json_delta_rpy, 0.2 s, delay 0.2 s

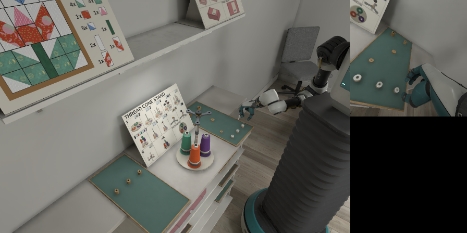R 235 -378 86, 0 -1 -100, 29 -96 1, 28, tips 15 26 124, 23 69 125, 6 68 125, -10 40 66, -22 39 60. Base. Camera 1026 529 941, -28 -75 -61, -94 34 1

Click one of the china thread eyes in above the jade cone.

{"arm": {"position": {"x": -0.2, "y": 0.1, "z": -0.6}, "grip": 0.30}}
